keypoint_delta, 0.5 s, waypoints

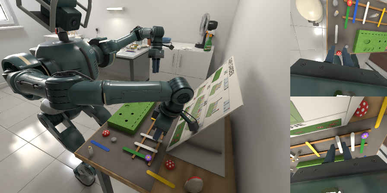R 49 389 350, -23 97 12, -43 1 -91, 23. L 65 301 757, -1 96 -27, -54 -24 -81, 24. Base. Camera 432, 0 54 84, 100 0 0

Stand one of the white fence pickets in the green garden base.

R499526499501499500500499500 L500500500 B500500500
